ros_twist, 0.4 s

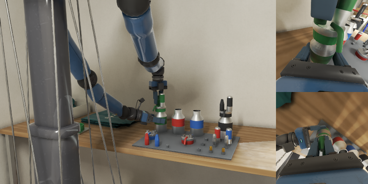R 659 -9 1017, 0 0 -100, 76 -65 0, 22. L 650 -28 916, 65 -71 -26, -74 -68 2, 71. Base. Camera -775 -730 1338, 85 51 -16, 51 -86 -3

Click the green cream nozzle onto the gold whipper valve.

right_twist: {linear: {x: 0.001, y: 0.000, z: 0.038}, angular: {x: 0.00, y: 0.00, z: 0.00}}
right_gripper: {position: 0.011}
left_twist: {linear: {x: 0.000, y: 0.000, z: 0.000}, angular: {x: 0.00, y: 0.00, z: 0.00}}
left_gripper: {position: 0.060}
cmd_vel: {linear: {x: 0.000, y: 0.000}, angular: {z: 0.000}}
